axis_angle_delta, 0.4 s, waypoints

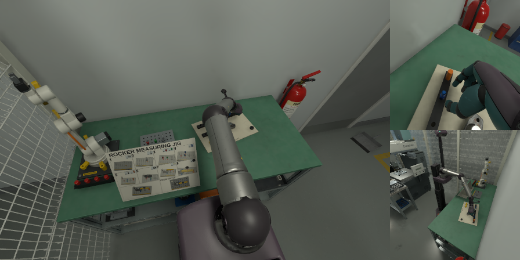R 759 -283 76, 33 6 -94, 14 -99 -1, 19, tips 15 23 124, 15 70 126, 6 43 74, -10 40 66, -21 39 60. Base. Head -11 53. Camera 18 138 928, 59 -12 -80, -20 -98 0

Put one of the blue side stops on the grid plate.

position: 1.3 0.3 -2.4; rotation: -0.82 -0.57 0.01 0.9; gripper: 1.4; thumb: 0.1 0.5 0.0; index: 0.0 -0.5 -0.1; middle: 0.0 0.0 -0.1; ring: 0.0 0.0 0.0; little: 0.0 0.0 -0.1
base: 0.0 0.0 0.0
